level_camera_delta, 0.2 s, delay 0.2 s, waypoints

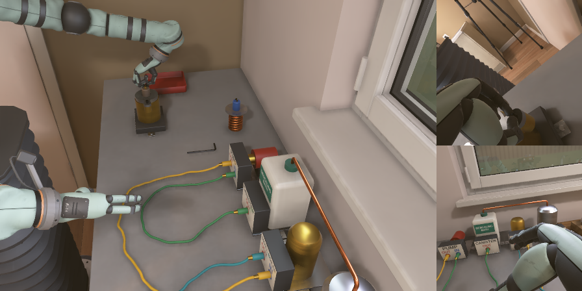R -191 505 469, 21 61 76, 97 -2 -25, 81, tips 13 -10 103, 18 89 104, 3 90 105. L -244 639 1103, -1 100 0, 92 1 40, 0, tips 15 -32 89, 15 -48 92, 5 -37 56. Base. Camera 751, 1 63 78, 100 -1 0

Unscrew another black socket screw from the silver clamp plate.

R501500500 L501501501501455499500t501487492i503515490m500500498 B500499500
